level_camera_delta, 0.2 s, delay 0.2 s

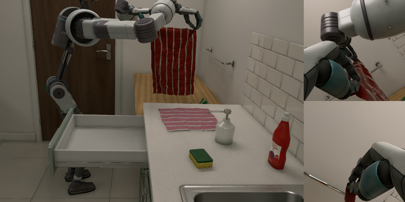R 311 158 2041, 42 91 1, 91 -42 2, 0, tips 22 52 152, 30 69 154, 6 69 153. L 13 161 2032, 57 82 -3, -82 57 5, 0, tips 22 -53 151, 30 -67 153, 6 -67 154. Base. Camera 1503, 2 33 94, 100 -5 0

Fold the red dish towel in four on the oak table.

R499500500500500500500t501506498i500495498m500499500 L498500500t501495498i500504499m500502499 B500500500
